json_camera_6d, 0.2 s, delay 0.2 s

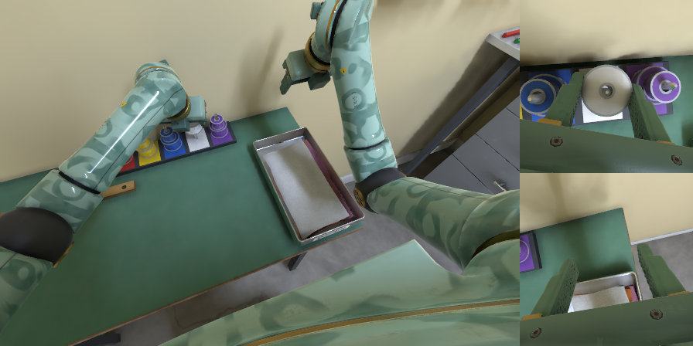R 92 -212 556, -17 7 98, 94 -29 18, 65. L -183 -136 614, -4 4 100, 100 -6 4, 48. Base. Head -20 57. Camera 524, 0 -54 -84
{"right": {"position": [0.092, -0.212, 0.556], "rotation": [-0.295, -0.955, 0.016, 0.940, -0.288, 0.181], "gripper": 0.065}, "left": {"position": [-0.183, -0.136, 0.614], "rotation": [-0.064, -0.997, 0.041, 0.997, -0.063, 0.039], "gripper": 0.048}, "base": [0.000, 0.000, 0.000], "head": [-0.353, 1.001]}

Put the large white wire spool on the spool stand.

{"right": {"position": [0.092, -0.212, 0.556], "rotation": [-0.295, -0.955, 0.016, 0.940, -0.288, 0.181], "gripper": 0.065}, "left": {"position": [-0.183, -0.131, 0.623], "rotation": [-0.064, -0.997, 0.039, 0.997, -0.063, 0.039], "gripper": 0.038}, "base": [0.000, 0.000, 0.000], "head": [-0.354, 1.001]}
